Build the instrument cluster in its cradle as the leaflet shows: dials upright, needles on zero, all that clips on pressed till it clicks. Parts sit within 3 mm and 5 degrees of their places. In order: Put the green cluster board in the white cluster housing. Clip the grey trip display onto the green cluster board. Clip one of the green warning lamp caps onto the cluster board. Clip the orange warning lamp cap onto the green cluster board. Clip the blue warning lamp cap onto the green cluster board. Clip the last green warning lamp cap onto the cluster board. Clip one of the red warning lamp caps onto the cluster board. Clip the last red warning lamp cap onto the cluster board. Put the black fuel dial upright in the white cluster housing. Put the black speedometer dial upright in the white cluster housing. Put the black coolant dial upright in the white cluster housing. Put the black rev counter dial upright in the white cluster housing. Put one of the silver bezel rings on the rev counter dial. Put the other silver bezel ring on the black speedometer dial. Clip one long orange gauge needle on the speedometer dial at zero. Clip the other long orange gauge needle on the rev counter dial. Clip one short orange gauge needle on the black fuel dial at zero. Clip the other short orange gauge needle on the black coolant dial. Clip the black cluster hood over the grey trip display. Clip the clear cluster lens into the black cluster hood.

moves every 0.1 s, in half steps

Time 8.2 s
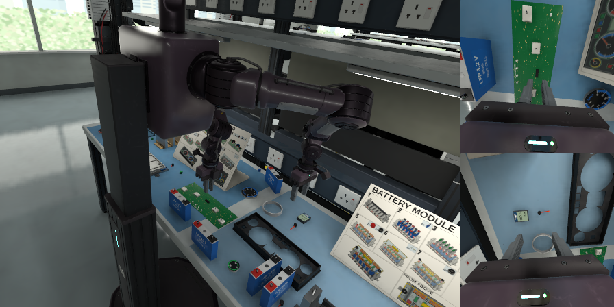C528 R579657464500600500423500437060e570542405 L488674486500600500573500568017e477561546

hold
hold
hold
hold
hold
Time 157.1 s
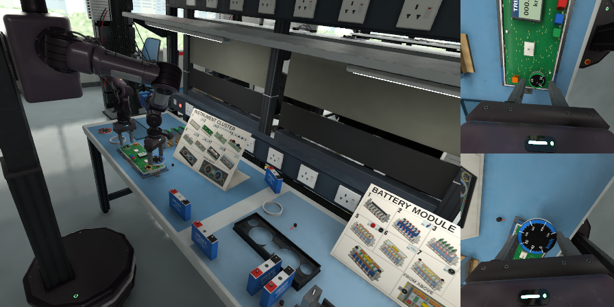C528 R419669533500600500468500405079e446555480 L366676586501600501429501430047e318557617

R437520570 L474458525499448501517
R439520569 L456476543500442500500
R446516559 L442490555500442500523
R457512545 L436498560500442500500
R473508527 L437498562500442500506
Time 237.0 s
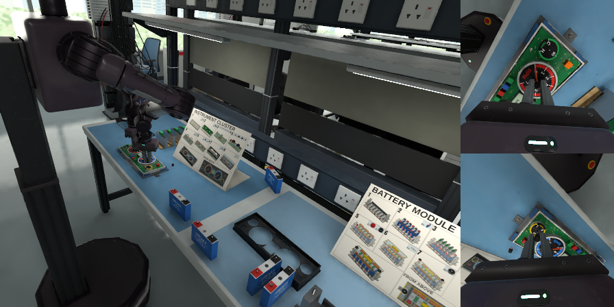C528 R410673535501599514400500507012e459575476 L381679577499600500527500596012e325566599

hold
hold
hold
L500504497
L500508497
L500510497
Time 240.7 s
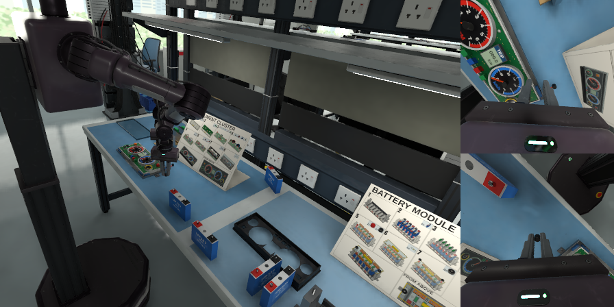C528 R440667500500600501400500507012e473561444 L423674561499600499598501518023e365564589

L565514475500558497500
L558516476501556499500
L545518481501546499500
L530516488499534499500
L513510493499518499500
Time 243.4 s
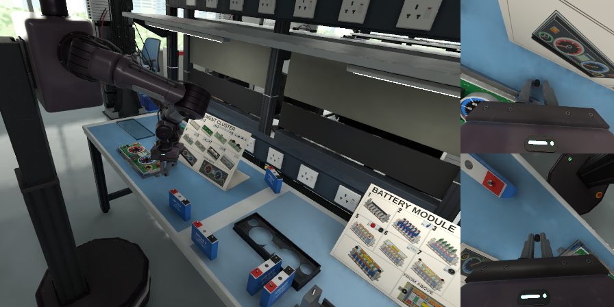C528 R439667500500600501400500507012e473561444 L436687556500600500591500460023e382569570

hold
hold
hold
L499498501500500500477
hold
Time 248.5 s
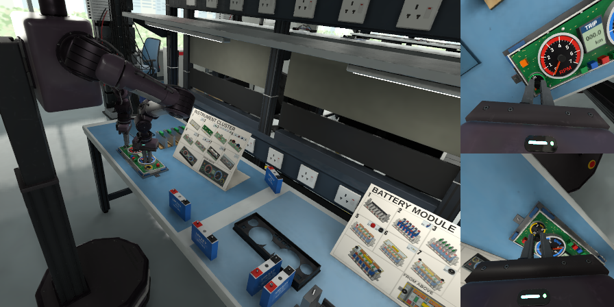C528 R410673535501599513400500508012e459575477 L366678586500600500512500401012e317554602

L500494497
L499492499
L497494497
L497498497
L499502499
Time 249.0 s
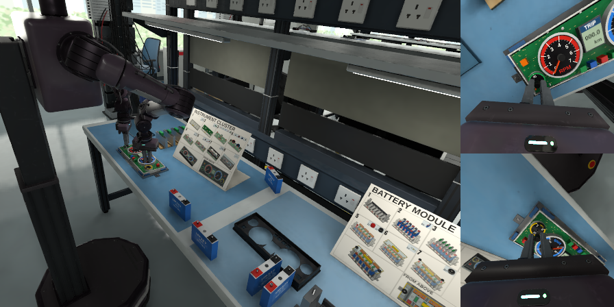C528 R410673535501599514400500508012e459575477 L366678586501600500512500401012e317553602

L500506497
L500508497
hold
L500500497
L500500497
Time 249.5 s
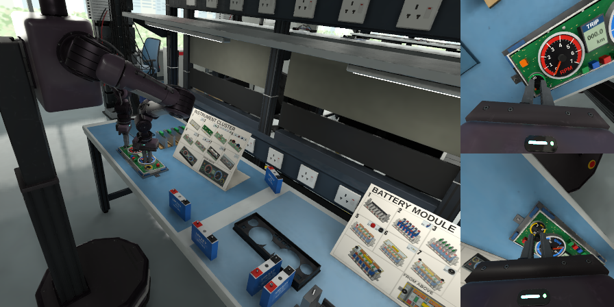C528 R410673535501599513400500508012e459575477 L366679586500600500512500401012e317554602

hold
hold
hold
L500502497
L500508497
L499512499
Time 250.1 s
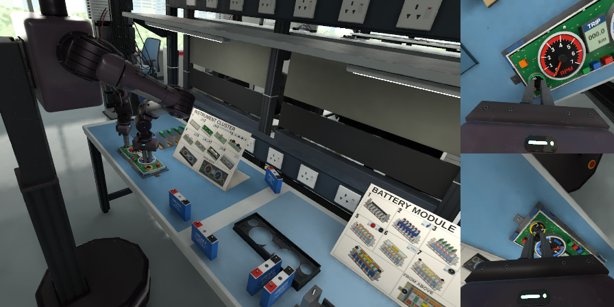C528 R410673535501599514400500508012e459575477 L366680586500600500512500401012e318555602

L499512499
L499514499
L500510497
L499502499
L499494499
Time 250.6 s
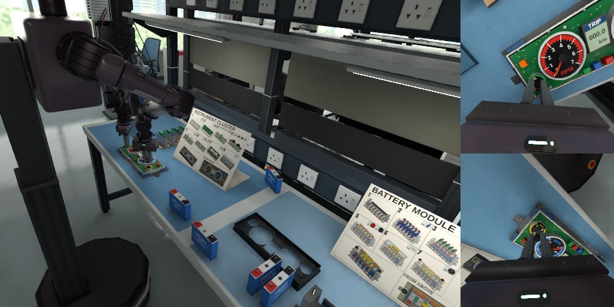C528 R410674535501599513400500508012e459575477 L366681586501600500512500401012e318555602

hold
hold
hold
hold
hold
hold
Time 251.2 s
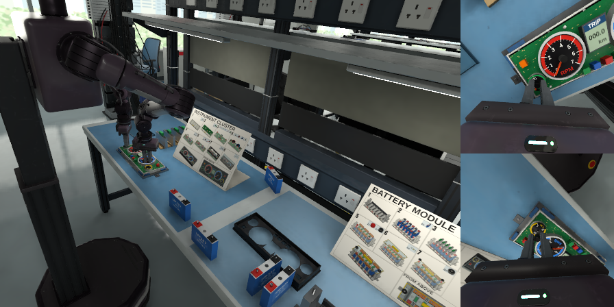C528 R410673535501599513400500508012e459575477 L366680586500600500512500401012e318555602

L500500497
L500502497500500500510
L500500497500500500508
hold
hold
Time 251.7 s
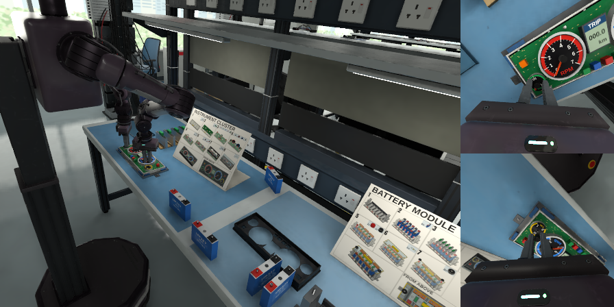C528 R410673535501599513400500508012e459575477 L366681586501600500512500401022e318555602

L500500497
hold
L500494497
R499498496 L499472499500494500500
R496498496 L499452499500486500508
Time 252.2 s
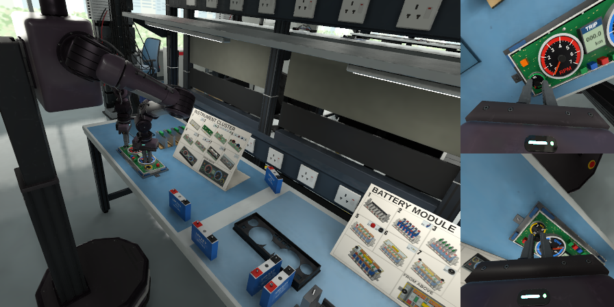C528 R410673535501599513400500508012e459575477 L366677586501600500516500401020e317554602

R497498497500498500500 L500458497500470500500
L500476497500452500512
L500488497501444501500
L501492496501446501500
L500494494500468500500
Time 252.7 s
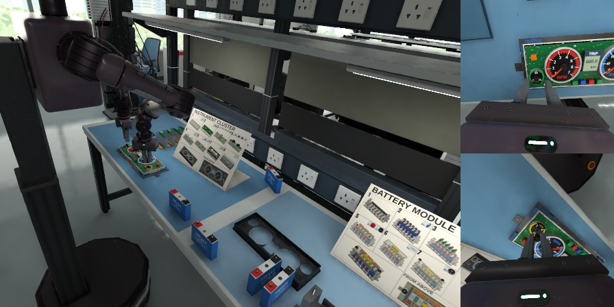C528 R410673535501599513400500507012e459575477 L366672585500600500556500417032e312553601

L499498496500490500500
L499498499
hold
hold
hold
R499506496501502501500
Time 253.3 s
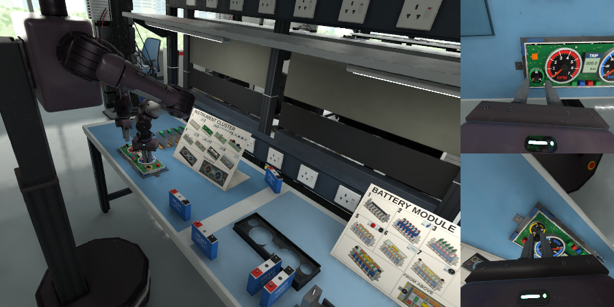C528 R409673535501599514400500507012e459575477 L366671585500600500557500418032e312553601

R499512493
R500514494
R500514497501502499500
R499514499
R499510499
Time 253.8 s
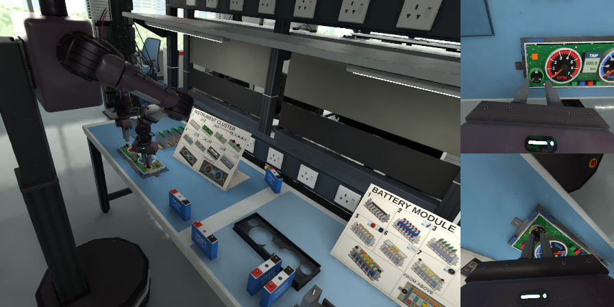C528 R409678534501599514400500509012e458577476 L366671585500600500557500418032e312553601

R499506499
hold
hold
hold
R500504497
R500508497
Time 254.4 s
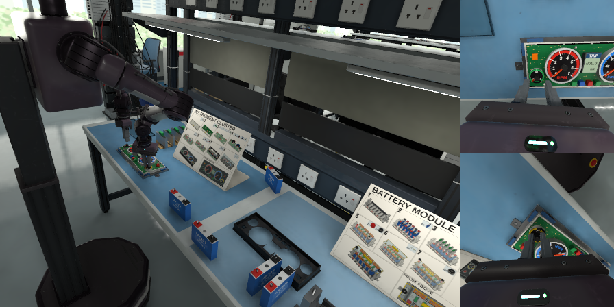C528 R409679534501599514400500508012e457577476 L366671585500600500557500418032e312553601

R500512497
R500512497
R500512497
hold
R500502497
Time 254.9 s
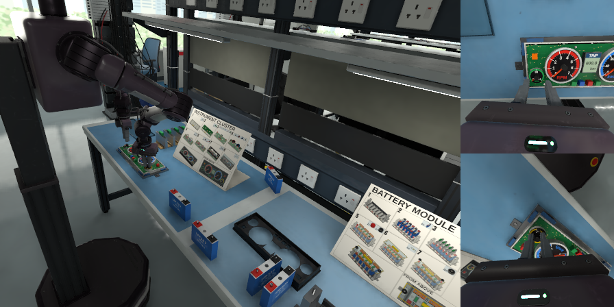C528 R409680534501599515400500509012e457578476 L366671585500600500557500418032e312553601

R500494497
R500492497
hold
hold
hold
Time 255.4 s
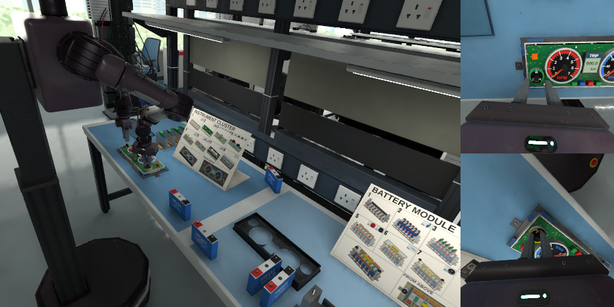C528 R409679534501599514400500508012e457578476 L366671585500600500557500418032e312553601

hold
R500500497
R500504497500500500510
R497502497500500500508
hold
hold
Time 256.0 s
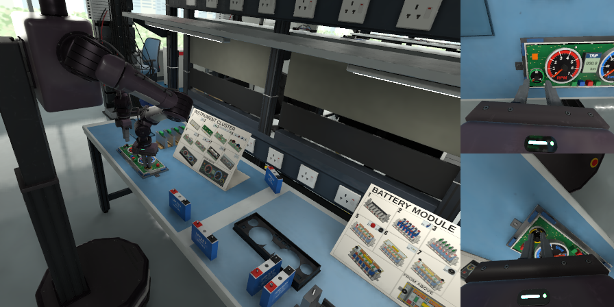C528 R409680534501599514400500508013e457578476 L366671585500600500557500418032e312553601

hold
hold
R503494497
R507472493500494500500
R516454487500484500500e524468496
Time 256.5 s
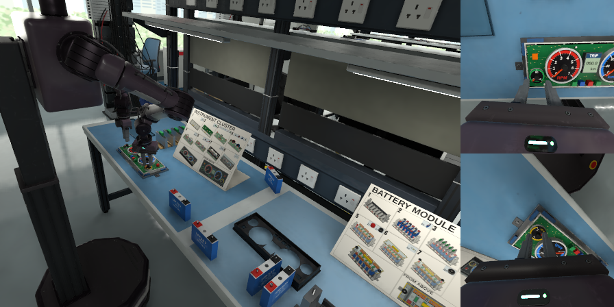C528 R410675534501599514400500505020e458577476 L366672585500600500557500418032e312553601

R531464475499466496500e531458489
R548484464499450493500e533458479
R555496459497442491500e531460475
R555500459497440491500e528462475
R555500459497440494500e527460473
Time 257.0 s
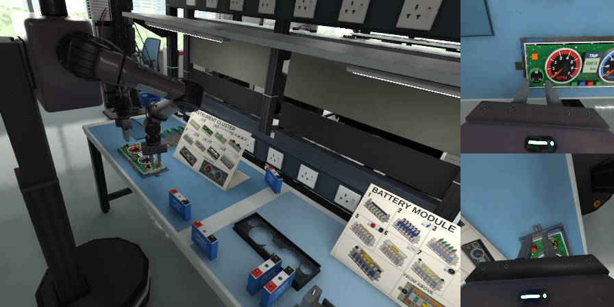C528 R424672524501599512410506456020e467565470 L366672585500600500557500418032e312553601

R555500459497440494500e526458472
R554500458499440493500e521462470
R556502457499440493500e519462473
R557502458497440494500e516474465
R557500461497440494497e513488453
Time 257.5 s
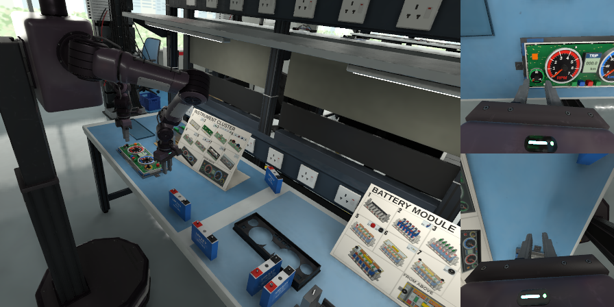C528 R440673514500599510449509414020e473555461 L366671585500600500557500418032e311553601

R557500458499440493500e510496445
R556500457499440493500e508498445
R554500458497440494500e506496446
R555500459497440494500e503496449
R555502459497440494500e503490458
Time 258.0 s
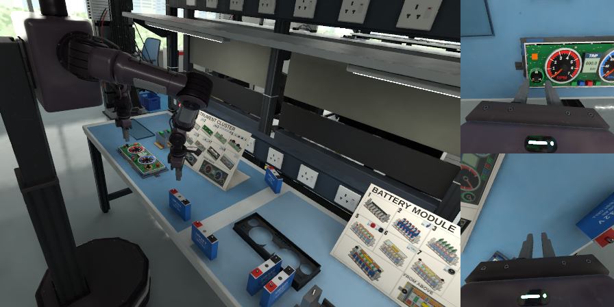C528 R455673502500600508504508400017e475554445 L366671585500600500557500418032e311553601

R557502458499438496500e500492460
R557500461499438496500e500490463
R555500459499440496500e497496463
R555500459499440496500e497496466
R554500458499440496500e496498470
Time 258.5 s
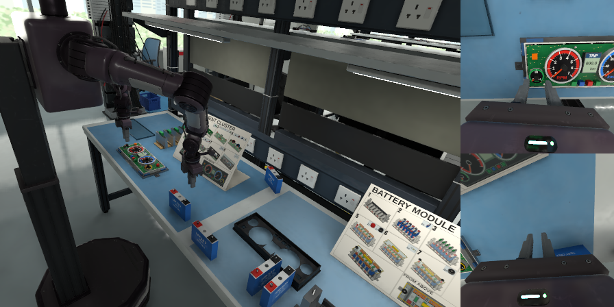C528 R471673492500600506559505419017e475552434 L366671585500600500557500418032e311553601

R555498459499440496500e496496473
R555500459497438497500e495502474
R554500461497438497500e497496483 L499500499
R553500459499440496500e500490492
R557500461499440496500e497498489
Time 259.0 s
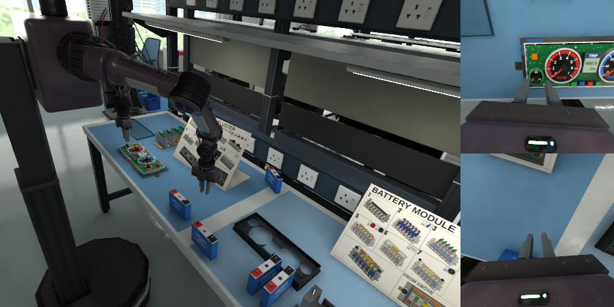C528 R487674481500600504594502465017e474550428 L366671585500600500557500418032e312553601

R555500459497440497500
R553500459499438499500e500500497
R555500459499438499500e499502496
R554500458497440497500
R554498461497440497500
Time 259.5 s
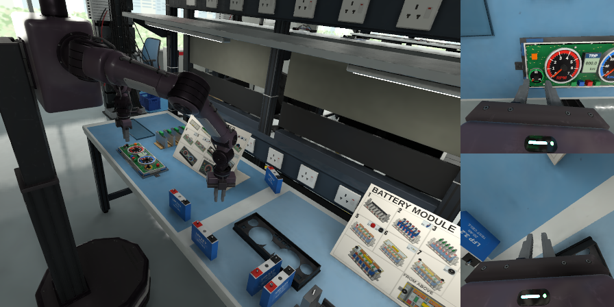C528 R502674470500600502597500522017e473550425 L366671585500600500557500418032e311553601

R554498464499440499500
R551500464499444499500
R544500468499452499500
R534498475499462499500
R517496486500478500500
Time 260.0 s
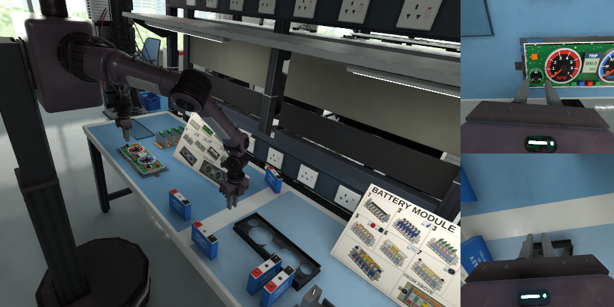C528 R515674461500600501578500562017e474549428 L366671585500600500557500418032e311553601

hold
hold
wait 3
R496500501
hold
hold
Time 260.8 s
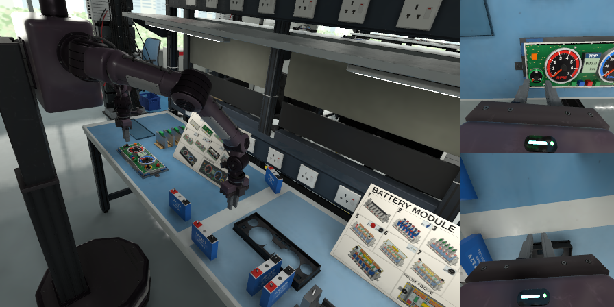C528 R515674462499600501577500563017e474549429 L366671585500600500557500418032e311553601

hold
B501497500
B504489500
B509477500
R504502496500500500500 B514466499
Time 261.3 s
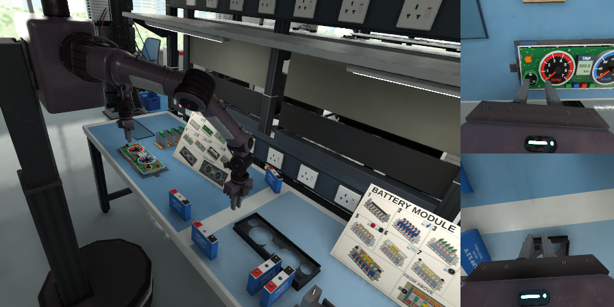C528 R520673459500600500577500563017e479549426 L372672582501600500557499418032e316553599

R507506493 B517457499
B520450499
B521445499
B521445499
B521447499
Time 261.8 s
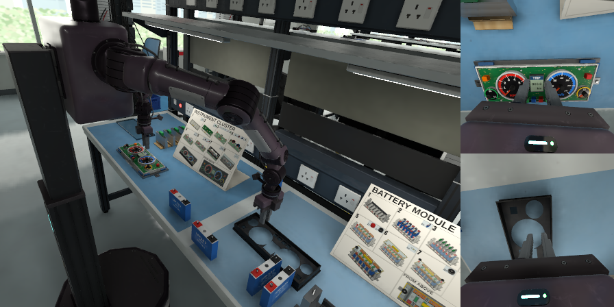C528 R549675443499600501578500563017e505549412 L401671568500600500557500418032e343553585

B519452499
B516459499
B513468500
B509478500
B504490500
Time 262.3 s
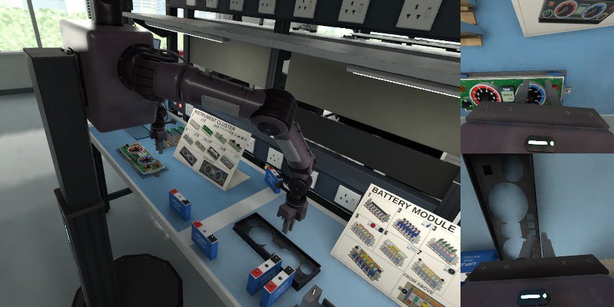C528 R566675434499600501578500563017e525549401 L419671558500600500557500418032e363553575

hold
hold
hold
hold
hold
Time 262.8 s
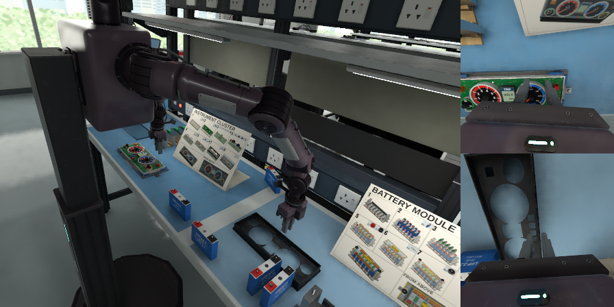C528 R565674434500600500578500563017e525549402 L418672559500600500557500418032e363553575

hold
hold
hold
R494478503 L497498500500480500503
R496466504499500499500 L499496501500460500506
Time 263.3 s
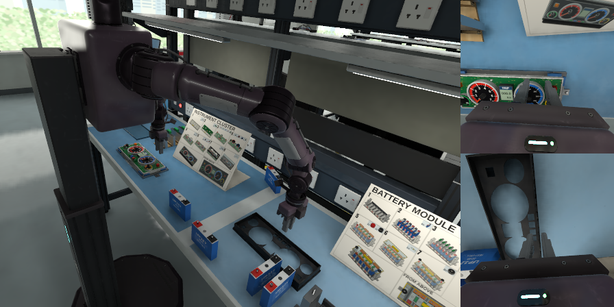C528 R565672435500600501578500563017e525548401 L419671559500600500565500424032e363553575

R497474503 L499492501500450500500
L497492500500444500510
L497492500500440500500
L497494500500444500500
L497496500500466500500
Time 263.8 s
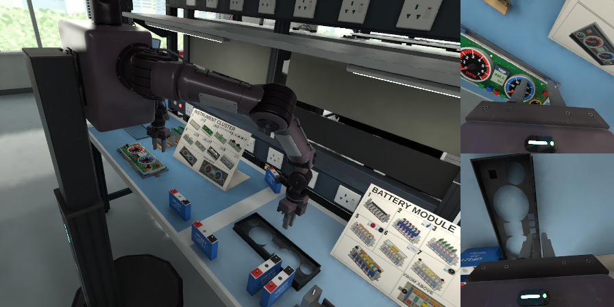C528 R565670435500600500578500563017e525546400 L418669559500600500594500466042e361554574

L500498500500488500500
hold
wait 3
L497500500
L496500501
hold
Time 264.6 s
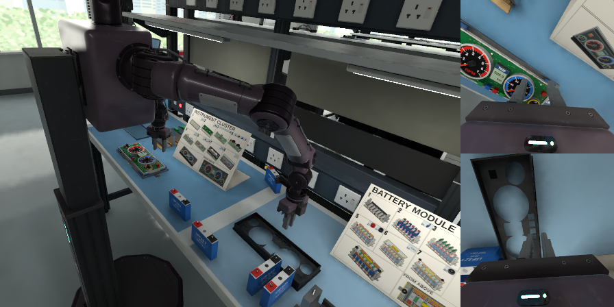C528 R565670435500600500578500563017e525546400 L418669559500600500595500468042e361554574

hold
hold
R499522499
R500544497
R500550497
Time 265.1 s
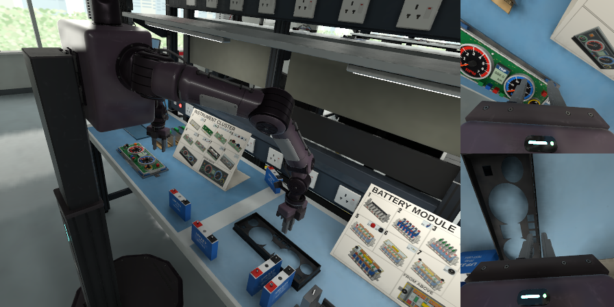C528 R566676435500600500578500563017e525549402 L418670559500600500595500468042e361554574

R500544500
R499538499
R497530500
R497518500
hold
